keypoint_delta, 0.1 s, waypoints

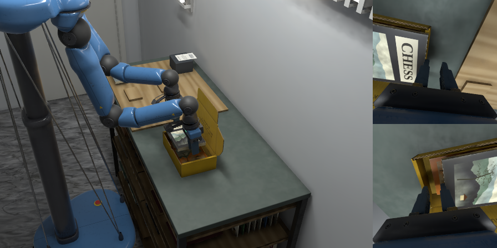R 39 1079 1297, 10 99 2, -36 1 93, 27. L -43 1080 1513, 9 100 4, -37 -1 93, 27. Base. Camera 1189, 0 59 81, 100 -1 0

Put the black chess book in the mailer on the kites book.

R512504488501501499497500507 L512502484499501504503500496 B500501500
